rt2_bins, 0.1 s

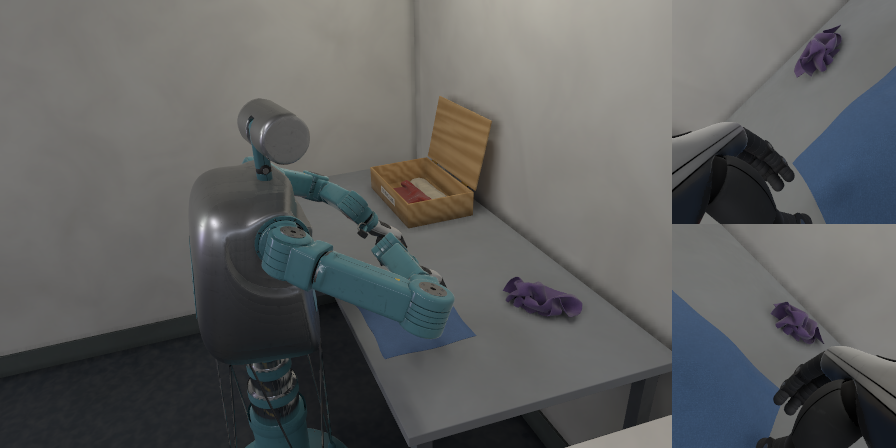R 424 -128 108, -2 0 -100, 100 0 -2, 36, tips 15 22 124, 21 72 126, 4 73 125. L 423 132 107, -2 0 -100, -100 0 2, 35, tips 15 -22 124, 21 -72 126, 4 -72 125. Base. Camera -70 -1240 963, 21 87 -44, 96 -27 -8

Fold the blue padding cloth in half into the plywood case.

0 128 126 122 128 128 128 159 128 128 128 128 128 128 128 128 128 127 127 122 128 128 128 161 128 128 128 128 128 128 128 128 128 128 128 128
